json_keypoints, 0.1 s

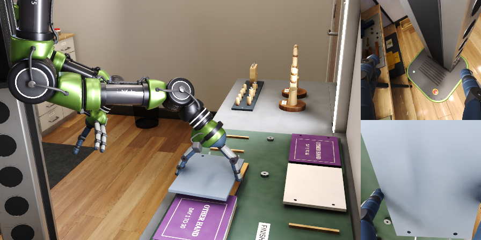R 407 -254 73, 8 -5 -100, -83 54 -9, 126, tips 0 -69 145, 12 94 134, -12 94 134. L 79 134 17, -36 -61 -70, -58 74 -35, 126, tips 0 75 145, 12 -74 147, -12 -74 147. Base. Camera 135 -1176 612, 19 91 -37, 98 -22 -4
{"right": {"points": [397.4, -248.0, 192.1, 468.2, -293.4, 79.5, 346.3, -214.0, 65.7], "thumb": [0.0, -69.0, 145.4], "index": [11.5, 93.6, 134.3], "middle": [-11.5, 93.9, 134.2]}, "left": {"points": [122.1, 207.9, 101.0, 36.5, 188.0, -8.7, 120.9, 80.2, 42.4], "thumb": [0.0, 75.2, 145.4], "index": [11.5, -74.1, 146.5], "middle": [-11.5, -74.1, 146.5]}, "base": [0.0, 0.0, 0.000]}

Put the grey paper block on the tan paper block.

{"right": {"points": [414.1, -222.4, 191.2, 484.9, -267.7, 78.7, 362.9, -188.4, 64.9], "thumb": [0.0, -54.1, 148.8], "index": [11.5, 85.6, 139.4], "middle": [-11.5, 86.7, 139.4]}, "left": {"points": [121.7, 207.8, 101.0, 36.3, 187.9, -8.7, 120.6, 80.1, 42.5]}}
